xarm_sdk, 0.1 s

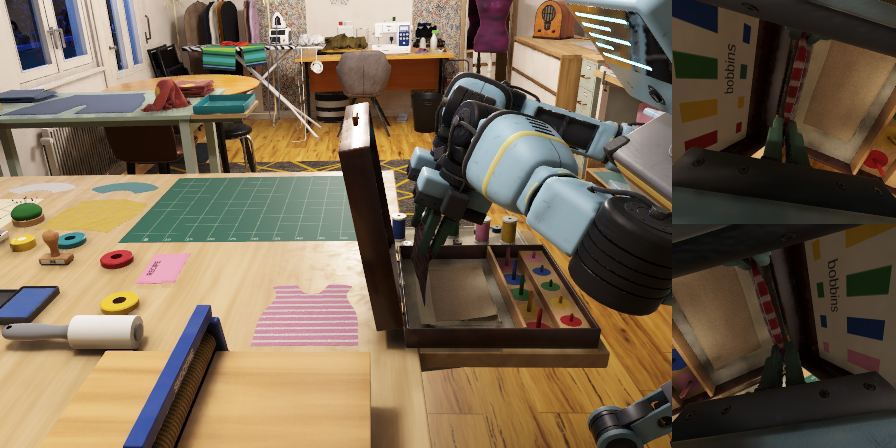R 574 -43 125, 35 -1 -94, 94 0 35, 6. L 569 66 124, 34 -1 -94, -94 0 -34, 6. Base. Camera 652 885 523, 7 -91 -40, -100 -6 -3
right.set_servo_cartesian([574.1, -43.1, 125.3, 159.4, 0.7, 90.0])
right.set_gripper_position(45)
left.set_servo_cartesian([569.1, 65.5, 123.9, -159.9, -0.4, -89.9])
left.set_gripper_position(49)
base.move(0.0, 0.0, 0.0)

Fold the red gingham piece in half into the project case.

right.set_servo_cartesian([573.8, -42.7, 114.5, 159.1, 0.6, 90.2])
right.set_gripper_position(32)
left.set_servo_cartesian([568.8, 66.3, 113.0, -159.6, -0.5, -89.9])
left.set_gripper_position(40)
base.move(-0.1, -0.1, 0.0)
